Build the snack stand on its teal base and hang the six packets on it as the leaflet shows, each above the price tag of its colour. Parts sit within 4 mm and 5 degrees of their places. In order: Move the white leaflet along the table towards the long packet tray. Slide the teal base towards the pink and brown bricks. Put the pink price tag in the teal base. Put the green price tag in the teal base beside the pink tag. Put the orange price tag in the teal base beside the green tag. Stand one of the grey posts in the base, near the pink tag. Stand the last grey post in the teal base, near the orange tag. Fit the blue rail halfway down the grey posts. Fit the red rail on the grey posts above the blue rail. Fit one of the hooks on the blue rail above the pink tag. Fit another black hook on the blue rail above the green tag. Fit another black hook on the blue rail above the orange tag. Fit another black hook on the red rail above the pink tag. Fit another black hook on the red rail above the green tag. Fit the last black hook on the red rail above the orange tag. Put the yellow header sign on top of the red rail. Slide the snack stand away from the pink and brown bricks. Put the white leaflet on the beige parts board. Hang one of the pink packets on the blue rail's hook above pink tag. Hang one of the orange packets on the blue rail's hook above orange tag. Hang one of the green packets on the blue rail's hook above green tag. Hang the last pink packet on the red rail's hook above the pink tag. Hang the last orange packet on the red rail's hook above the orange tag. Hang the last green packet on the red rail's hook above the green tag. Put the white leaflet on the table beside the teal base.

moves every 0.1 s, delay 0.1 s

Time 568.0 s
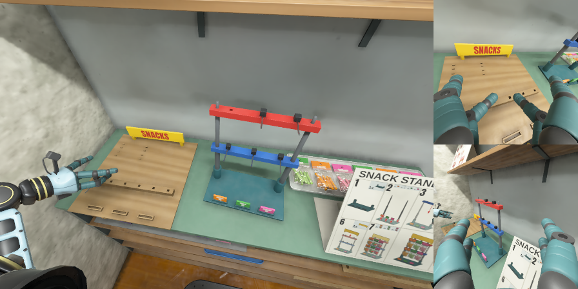C548 R609568281446505584584500554112t519434631i519566631m481566631r481434631e608523179 L407621329549547574587481455112t519575627i519425627m481479632r481521632e424614230 E510548

L443546501508477511500
L451545504507479510500
L468540510505485507500
L484532513
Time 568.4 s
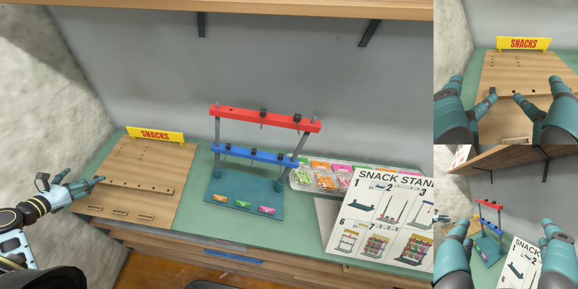C548 R609568281446505584584500554112t519434631i519566631m481566631r481434631e608523179 L385637330521542588598496479112t519575627i519425627m481479632r481521632e430616230 E510548

L495519511500496502500
L500509505
L501503501
hold
